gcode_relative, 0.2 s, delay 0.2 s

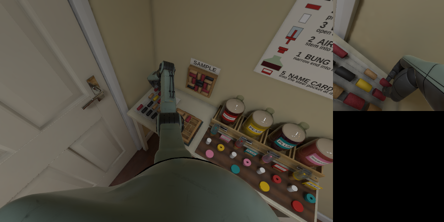R 744 351 62, 16 -11 -98, 31 95 -6, 7, tips 20 37 148, 21 73 150, 8 53 81, -13 49 72. Base. Head 21 55. Camera 97 26 802, 54 21 -82, 36 -93 0

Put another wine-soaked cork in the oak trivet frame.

G91 G1 X-12.7 Y-18.7 Z3.2 A1.4 B-1.4 C-7.7 S0.0
M100 (thumb) 0.0 0.2 0.9
M100 (middle) 0.0 0.6 -1.2
M100 (ring) 0.0 0.4 -1.0
